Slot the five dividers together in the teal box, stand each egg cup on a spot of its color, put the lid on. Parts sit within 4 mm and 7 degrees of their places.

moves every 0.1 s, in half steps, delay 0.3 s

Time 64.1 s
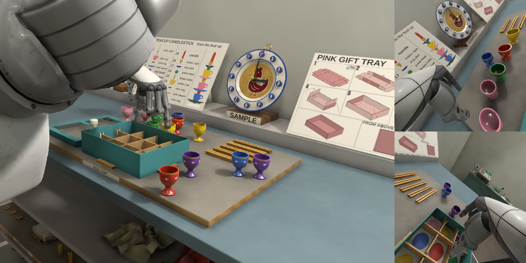C517 R476552447505600496581493441052t511505637i521601637m506545598r489543571e500453417 L451560553500600500407500463033t513483634i516416636m507453580r489457571e375509475

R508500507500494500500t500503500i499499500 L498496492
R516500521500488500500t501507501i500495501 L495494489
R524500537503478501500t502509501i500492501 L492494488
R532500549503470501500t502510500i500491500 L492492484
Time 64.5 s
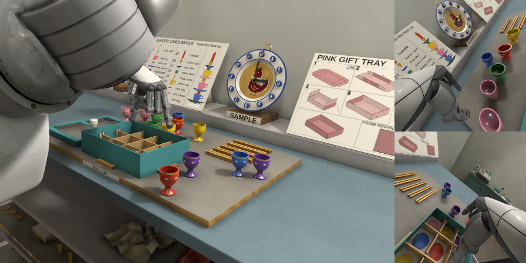C517 R476552447505600496581493442073t509490633i516612634m506547580r489543571e500453417 L451560553500600500407500463033t513483634i516416636m507453580r489457571e375509475

R539500559501466502500t502510500i500490500 L489490481
R540500563501464502500t502510500i500490500 L486490480
R543502564504462503500t502510500i500490500e509508500 L484490476
R544502566504462503500t502510500i500490500 L484488475
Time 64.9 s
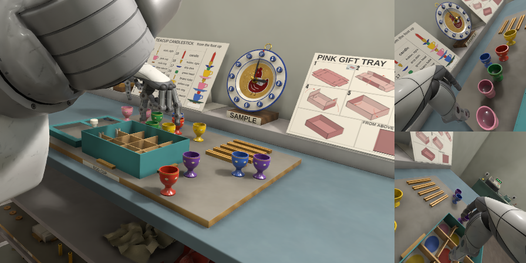C517 R482553456505600497590494457056t511502634i516602635m506547580r489543571e501454417 L450559551500600500407500463033t513483634i516416636m507453580r489457571e371509475

R544500566503462501500t501503500i500495500 L481486474
R542500566504462503500t501503500i500495500 L480488472
R542500566504460503500i500496500 L483492473
R544500566504460503500 L484496475
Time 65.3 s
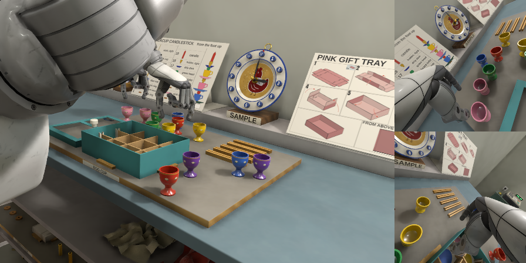C517 R490553469503600498598496480039t512513634i516590635m506547580r489543571e504456417 L447557547500600500407500463033t513483634i516416636m507453580r489457571e362509475

R544500566504462503500 L488504479
R541502565504462503500i500497500 L493512486
R539508559503466501500t500505499i500493499m500500498r500500498 L496514491
R535514552503470501500t500501500i500501500m501500500r499500500 L497512495
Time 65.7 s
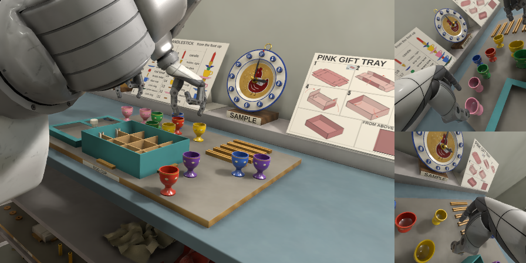C517 R500554486501600499599499512034t513516634i516585635m506547580r489543571e509459417 L442556541500600500407500463033t513483634i516416636m507453580r489457571e353508474

R522522532503480501500i500503500m500500501r500500501 L498506496
R510524511503490501500m500500501r500500501 L500502496
R503518501 L500500496
hold
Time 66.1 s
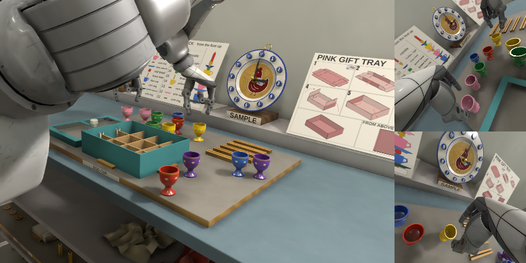C517 R507556497501600499594500533029t513519634i516580635m507547579r489543570e513464417 L441559540500600500407500463033t513483634i516416636m507453580r489457571e351510474

hold
L501498497
hold
L501498497
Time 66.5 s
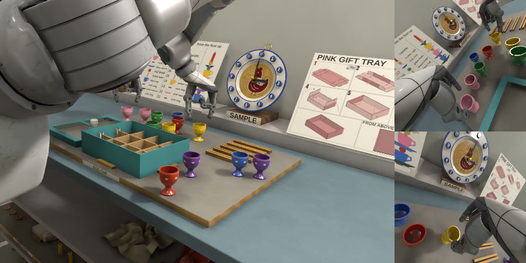C517 R508560499500600500593500537032t513517634i516584635m507547580r489543571e514467418 L441559540500600500407500463033t513483634i516416636m507453580r489457571e351511474

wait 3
R500500496e523534502
Re540556501
R503500496e541562498
Re537564498
Re532564498
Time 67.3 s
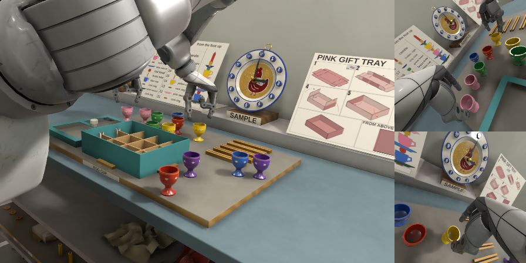C517 R508559499500600500593500537032t513517634i516584635m507547580r489543571e516469418 L441560540500600500407500463033t513483634i516416636m507453580r489457571e351510474

Re530568497
R499500498e523570498
Re517568499
Re513568499
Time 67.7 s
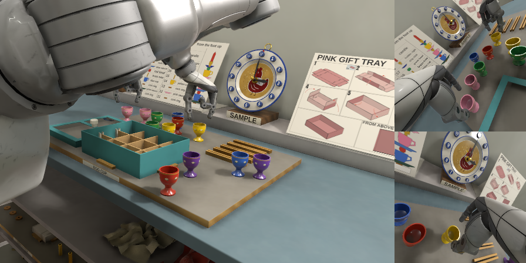C517 R508560499500600500593500537032t513517634i516584635m507547580r489543571e525481417 L441560540500600500407500463033t513483634i516416636m507453580r489457571e351510474

Re507564501
R501500497
R499498498
hold
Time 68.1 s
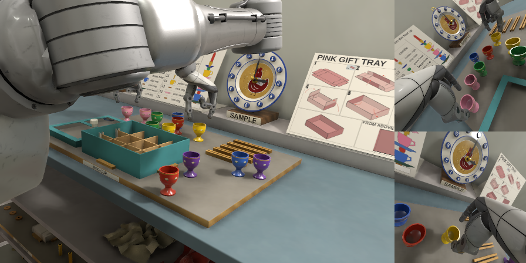C517 R508560499500600500593500537032t513517634i516584635m507547580r489543571e530494416 L441560540500600500407500463033t513483634i516416636m507453580r489457571e351511474

hold
hold
R501498497 L499512498
L498526496
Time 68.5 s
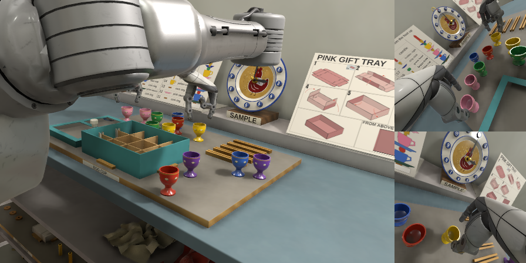C517 R508560499500600500593500537032t513517634i516584635m507547580r489543571e531498415 L441560540500600500407500463033t513483634i516416636m507453580r489457571e351510474

L498530496
L499524498t501497500i500502500
L499516498t500498500
L500508496t500493499i500506499m500500499r500500499
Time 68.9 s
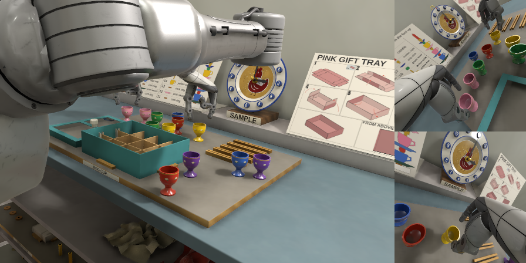C517 R508560499500600500593500537032t513517634i516584635m507547580r489543571e531498415 L441563540500600500407500463033t513483634i516416636m507453580r489457571e351512474

Lt500499500i500502500m499500500r500500499
L501498497t500499500i500502500m499500500r500500501
Lt500495499i500506499m500500499r500500499
Lt500498500i499503500m501500500r500500501
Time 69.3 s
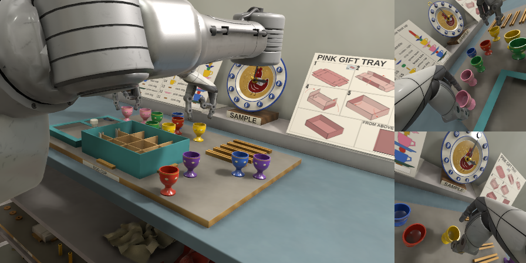C517 R508560499500600500593500537032t513517634i516584635m507547580r489543571e531498415 L441567540500600500407500463028t514480634i517419635m507453580r489457571e351514474

Lt501496500i500504500
Lt500497500r500500501
Lt500492499i501508499m500500498r500500497
Lt500488497i501512497m500500496
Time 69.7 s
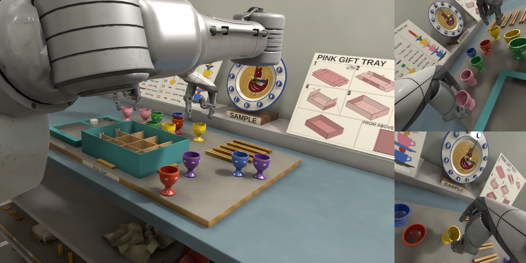C517 R508560499500600500593500537032t513517634i516584635m507547580r489543571e531498415 L441567540500600500407500463024t514477634i516422635m507453579r489457571e351514474

Lt500488497r500500497
L499488498t501487497i502513497m500500497r500500497
L500470496t501487498m500500497r500500497e505484502
L500446496t500487498m500500497r500500497e507466506
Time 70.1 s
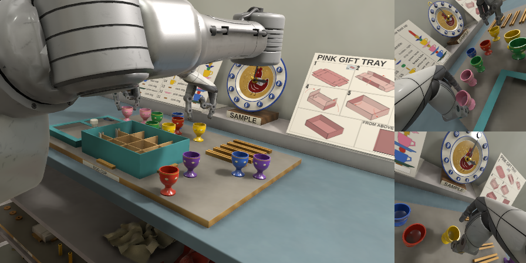C517 R508560499500600500593500537032t513517634i516584635m507547580r489543571e531498415 L441567540500600500407500463022t514476634i516424635m507453577r489457569e351514474

L500422496t500487498m500500497r500499497
L501416479500504500500t501487498m500500497r500499497
L505424449500512500500t501487497m500500497r500499497
L507446421500520500500t501487497m500500497r500499497
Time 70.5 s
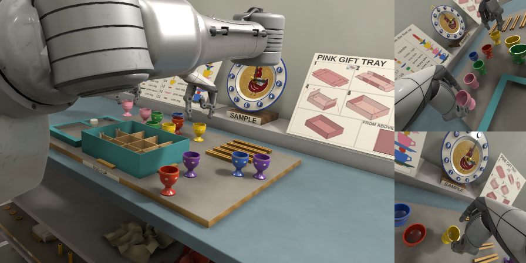C517 R508560499500600500593500537032t513517634i516584635m507547580r489543571e531498415 L441561540500600500407500463022t514476634i517424635m507453573r489457566e351510474

L510474398500524500500t501487497m500499498
L512494388498526501500t501487497m500499498r500499499
L511500387498528501500t501487497m500499499r500499499e475500494
L511500387498528501500t501487497m500499499
